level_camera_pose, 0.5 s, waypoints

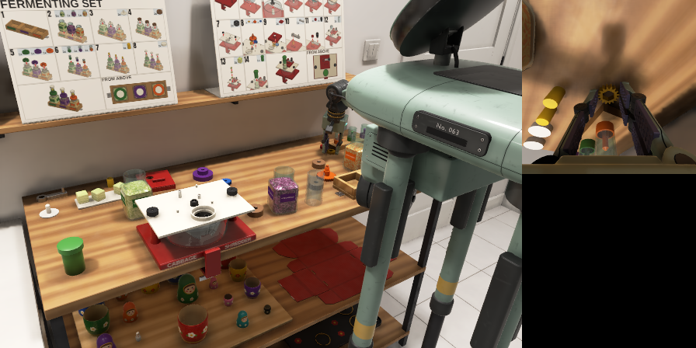R 292 610 1492, 3 98 22, -91 -7 42, 35. Base. Camera 632, 1 44 90, 100 -3 0
R573652623503598522409493542035 B500500500

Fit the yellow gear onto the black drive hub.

R573652623503598522410493542000
